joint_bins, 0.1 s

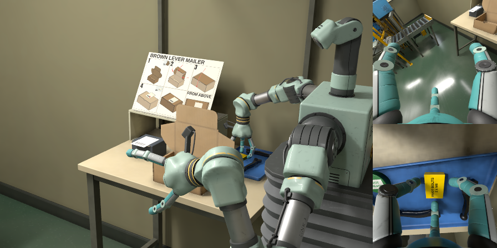R joints 78 55 -108 48 -97 76 -78, 513 -571 878, 0 0 -100, -68 -74 0, 65, tips 0 -41 146, 35 20 147, -35 20 147. L joints -4 49 67 131 -120 112 -124, 349 442 1232, 85 -36 -38, -33 -93 13, 142, tips 0 82 147, 71 -41 147, -71 -41 147. Torso joints 459. Base. Camera -164 1285 1703, 43 -84 -33, -89 -46 1

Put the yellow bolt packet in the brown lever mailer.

128 128 128 128 128 128 128 118 128 128 128 128 128 128 128 128 128 128 128 128 128 128 128 128 255 128 128 128 128 128 128 128 128 128 128 128 128 128
